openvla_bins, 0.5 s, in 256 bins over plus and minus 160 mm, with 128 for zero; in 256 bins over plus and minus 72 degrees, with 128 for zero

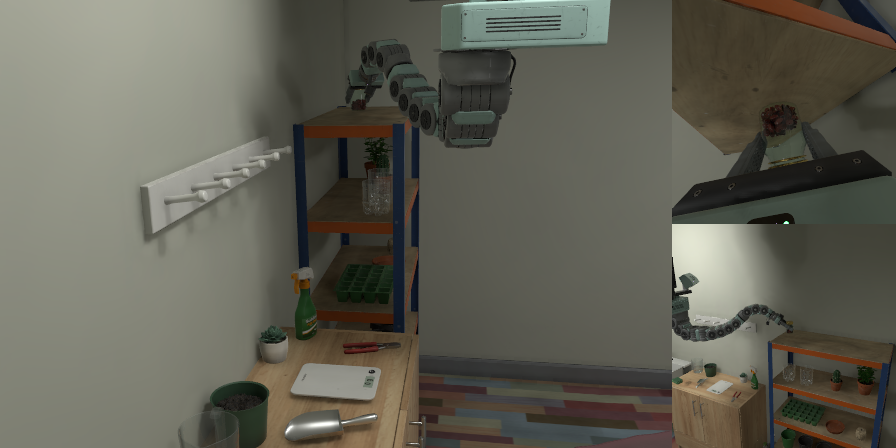R 76 -439 2225, -20 36 91, -96 9 -25, 59. Base. Camera 839, -3 -97 -25

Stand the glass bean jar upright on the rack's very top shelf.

129 153 134 128 128 128 115 128 128 128
